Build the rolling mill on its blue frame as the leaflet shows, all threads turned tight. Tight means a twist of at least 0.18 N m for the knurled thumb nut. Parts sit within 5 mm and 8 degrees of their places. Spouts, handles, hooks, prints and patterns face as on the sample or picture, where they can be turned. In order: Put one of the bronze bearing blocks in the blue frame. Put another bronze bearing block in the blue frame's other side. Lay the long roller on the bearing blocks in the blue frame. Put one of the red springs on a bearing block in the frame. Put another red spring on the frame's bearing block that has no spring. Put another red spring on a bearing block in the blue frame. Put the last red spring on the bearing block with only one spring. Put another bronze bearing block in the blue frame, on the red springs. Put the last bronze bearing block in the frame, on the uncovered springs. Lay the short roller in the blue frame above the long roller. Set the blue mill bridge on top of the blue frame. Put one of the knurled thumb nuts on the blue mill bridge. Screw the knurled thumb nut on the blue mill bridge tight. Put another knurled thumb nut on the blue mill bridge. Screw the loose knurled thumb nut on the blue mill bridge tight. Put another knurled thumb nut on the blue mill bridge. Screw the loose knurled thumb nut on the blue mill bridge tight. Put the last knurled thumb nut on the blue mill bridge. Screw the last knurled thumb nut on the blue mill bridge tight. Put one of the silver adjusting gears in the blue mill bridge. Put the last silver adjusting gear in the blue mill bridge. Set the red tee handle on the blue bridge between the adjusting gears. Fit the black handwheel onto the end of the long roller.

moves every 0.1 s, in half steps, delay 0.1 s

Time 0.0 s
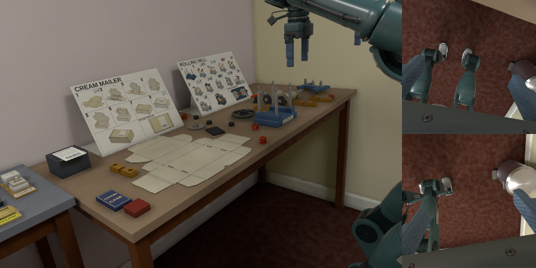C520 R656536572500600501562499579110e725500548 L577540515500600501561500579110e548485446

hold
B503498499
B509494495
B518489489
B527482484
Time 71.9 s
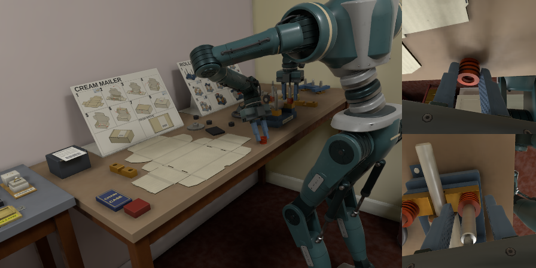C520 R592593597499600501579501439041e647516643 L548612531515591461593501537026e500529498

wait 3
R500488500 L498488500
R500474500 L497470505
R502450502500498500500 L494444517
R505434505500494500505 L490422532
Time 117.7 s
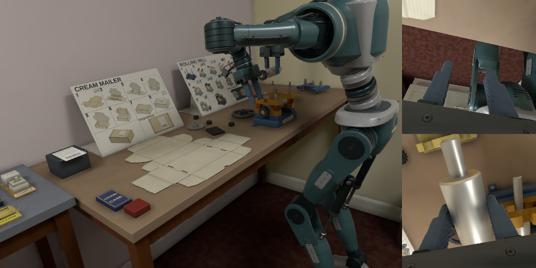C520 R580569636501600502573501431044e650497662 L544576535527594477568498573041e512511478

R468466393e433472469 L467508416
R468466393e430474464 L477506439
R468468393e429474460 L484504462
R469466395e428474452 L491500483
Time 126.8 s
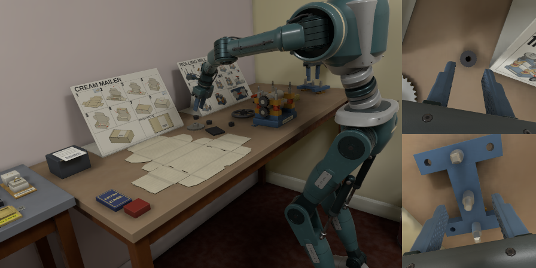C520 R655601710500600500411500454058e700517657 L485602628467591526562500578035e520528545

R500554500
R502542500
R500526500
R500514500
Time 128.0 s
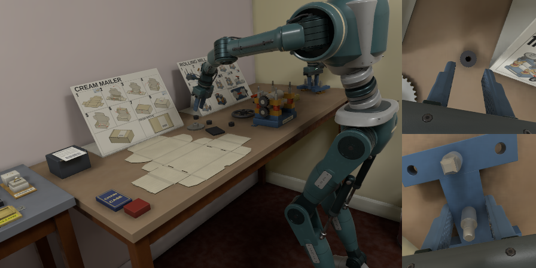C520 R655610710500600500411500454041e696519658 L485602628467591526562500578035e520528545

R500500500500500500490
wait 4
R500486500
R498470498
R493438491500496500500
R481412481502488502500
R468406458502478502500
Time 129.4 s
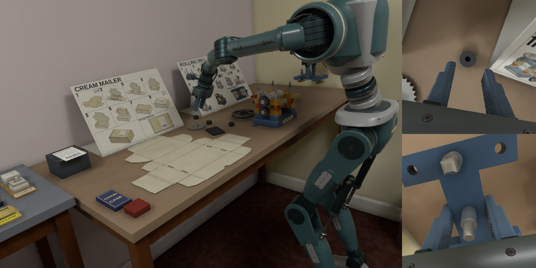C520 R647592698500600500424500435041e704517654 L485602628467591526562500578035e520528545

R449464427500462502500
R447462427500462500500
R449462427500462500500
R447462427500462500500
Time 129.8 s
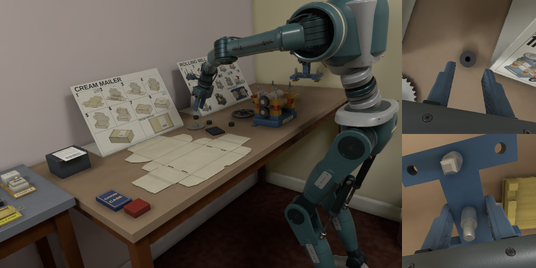C520 R636587682500600500445500417041e704516654 L485602628467591526562500578035e520528545

R449464427500462500500
R449464429500462500500e470480515
R451464426500462500500
R451464426500462500500
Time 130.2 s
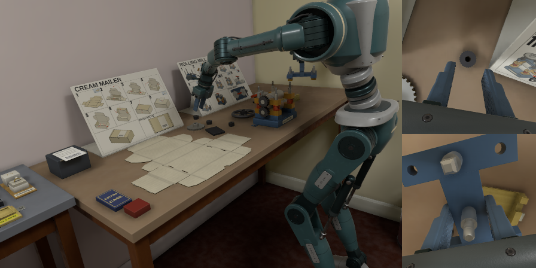C520 R625581667500600501471501404041e699514657 L485602628467591526562500578035e520528545

R449464427498462500500
R449466427498464500500
R449464427500464502500
R451464428500462502500e433474514
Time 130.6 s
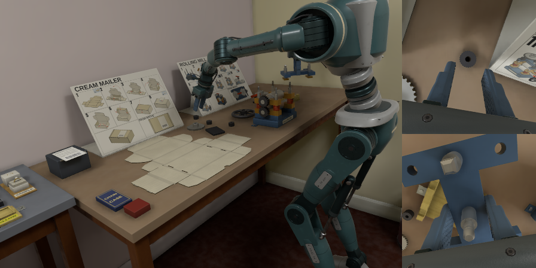C520 R615576652500600500498500400041e688510661 L485602628467591526562500579035e520528545

R451464428500462500500e427472513
R451464428500462500500e420470508
R451464426500462500500e420470504
R451464428500462502500e417474498
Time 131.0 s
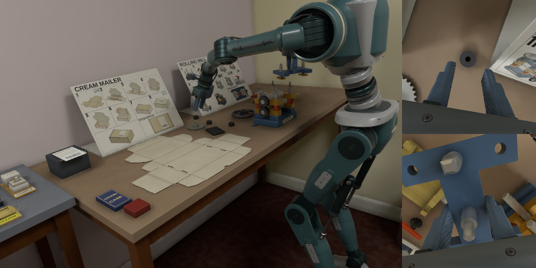C520 R603570635500600501530501405041e668503664 L485602628467591526562500578035e520528545

R449464429500464502500e416472494
R449464429500464500500e413472488
R449464429500464500500e412470480
R453466430498464500500e420476477
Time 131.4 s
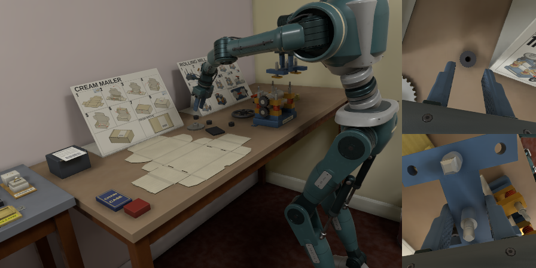C520 R593565621500600501552501415041e654500663 L485602628467591526562500578035e520528545

R456468434498466502500e428480476
R467472452500474502500e446486480
R480478471500484500500e465488483
R492486487500494500500e487492492
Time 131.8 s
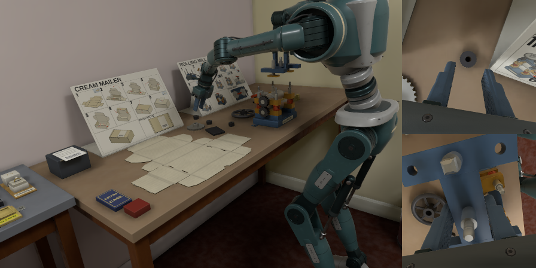C520 R584560608500600501571501430041e638496659 L485602628467591526562500578035e520528545

Re498496498
hold
hold
R493494491
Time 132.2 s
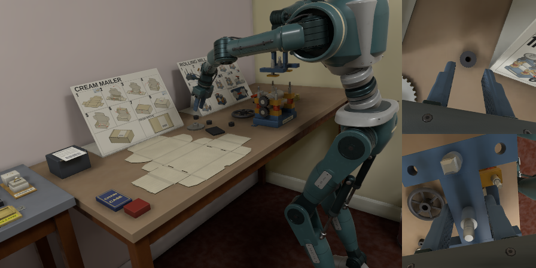C520 R583559607500600500573501432041e636496658 L485602628467591526562500578035e520528545

R485498478
R474506463
R469512452e443500470
R466516448e440502466
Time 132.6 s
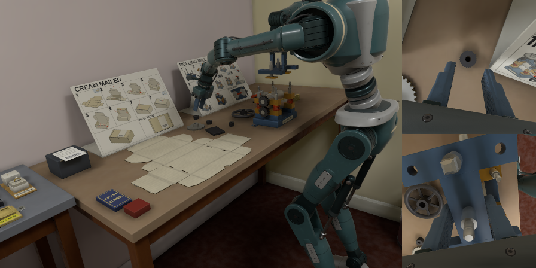C520 R580561603500600501573501432041e631496656 L485602628467591526562500578035e520528545

R471520454e447504467
R482526472e467512483
R495530491e483518492
R500524498e492514497
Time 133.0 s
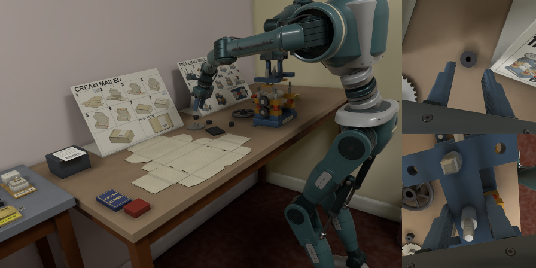C520 R573568593500600501573501432041e620498650 L484602628467591526562500579035e520528545

R502512500e496510499
R500502500e498504498
R502500500e497500496
Re500496498
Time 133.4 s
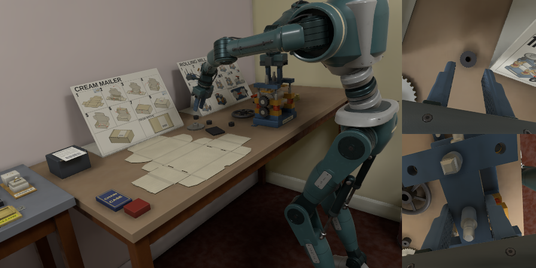C520 R573573593500600501573501432041e619502650 L485602628467591526562500578035e520528545

hold
hold
hold
R500498500
R500506500
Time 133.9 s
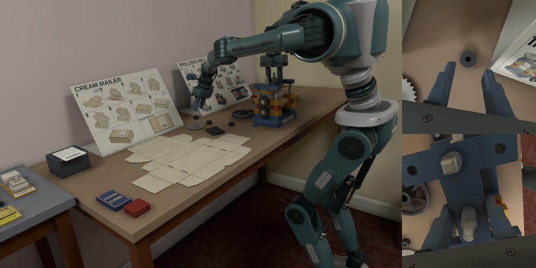C520 R573574593500600500573501432041e619502650 L485602628467591526562500578035e520528545

R502510500
R502506500
R502504498
R500500498
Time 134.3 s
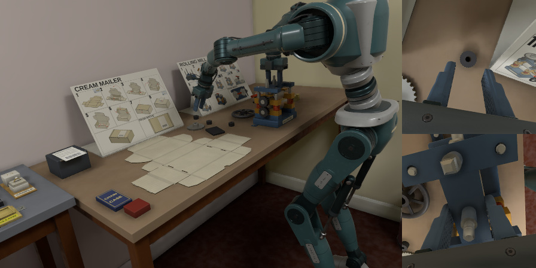C520 R573578593500600500573501432041e618504650 L485602628467591526562500578035e520528545

R500496500
hold
hold
R500502500500498500513
hold
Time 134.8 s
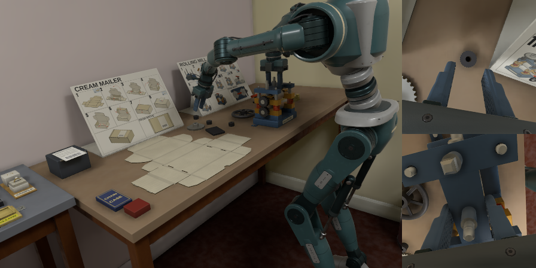C520 R573579593500600501573501432041e618504650 L485602628467591526562500578035e520528545

R502500500500500500500
R502500500
hold
hold
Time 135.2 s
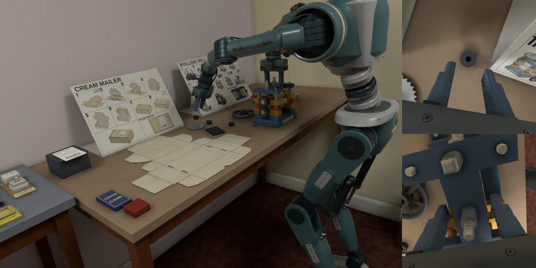C520 R573579593499600501573501432054e618504650 L485602628467591526562500578035e520528545

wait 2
L494510503
L489522508
L484536512502502500500
L480542515
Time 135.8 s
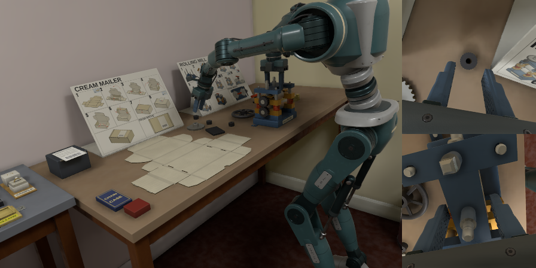C520 R573579593499600501573501432054e618504650 L484604629467591526562500578035e521530546

L484540512500500502500
L489528510
L495514505
hold
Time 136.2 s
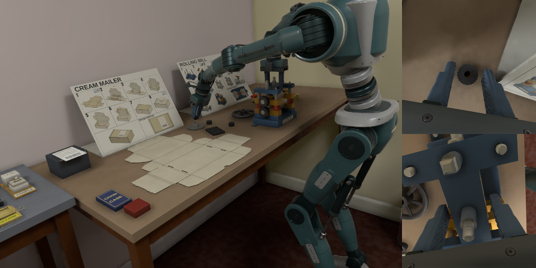C520 R573579593500600501573501432054e618504650 L480612631467591526562500578035e528537553

hold
L500500500500500500464
hold
hold
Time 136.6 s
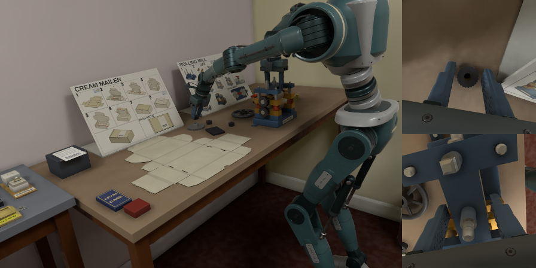C520 R573579593500600501573501432054e618504650 L480613631467590526562500578030e528537553

L500500500
hold
hold
R500488500 L500486498
R500472500 L504470497
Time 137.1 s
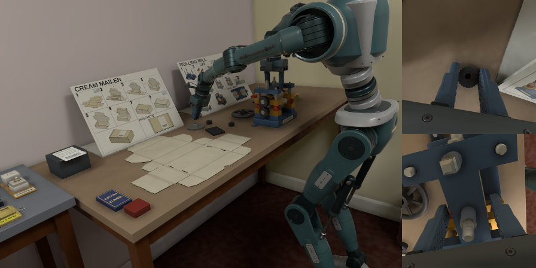C520 R573579593500600501573501432054e618504650 L480613631467591526562500578025e527537552

R502444502 L513444490
R505424507 L525426480
R513416531e542454514 L538412468500496500500
R523428557e565462527 L549410463500494498500
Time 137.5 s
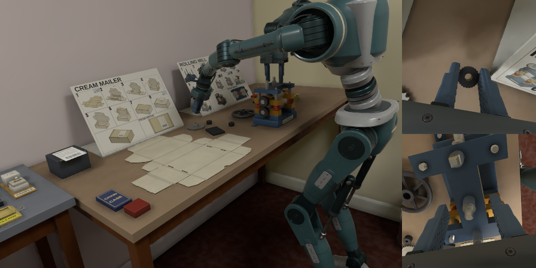C520 R574568594499600501573501432054e621499651 L483602629466590527562500578025e521529546

R532456580 L557414459500492498500
R538486595 L562418457500488498500
R539508601 L570426453500486500500
R539518601 L576432453498484500500
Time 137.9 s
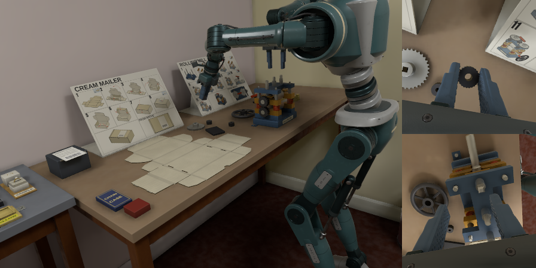C520 R580558610499600501573501432054e637495658 L494584621465590525558499582025e514515535

R539522599 L580438450498482500500
R539522601 L583442447500478498500
R541522601e583522512 L585450445500476498500
R541524599e574518505 L589456445498476498500
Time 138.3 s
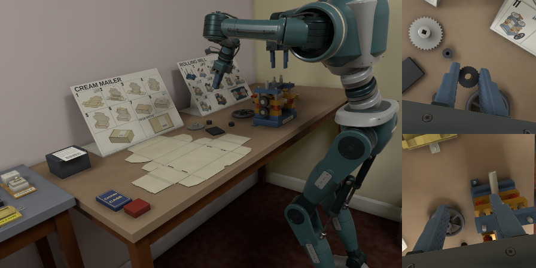C520 R590563634499600500573501432054e660503664 L513569609462590520545499590025e512503528

R539522601e569518502 L591462444498474500500
R539522601 L593466444500474500500
R539522601 L593470444500472500500e515468518
R537524598 L597474443500472500500e520468529
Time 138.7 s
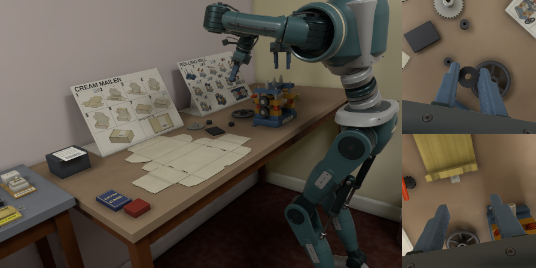C520 R597567652500600501573501432054e671506665 L530563598459590514530499595025e514498528

R533532586 L597478443498470500500
R528538569 L597480443498470498500
R516538542 L597482443498470498500
R507530517 L597484443500472500500
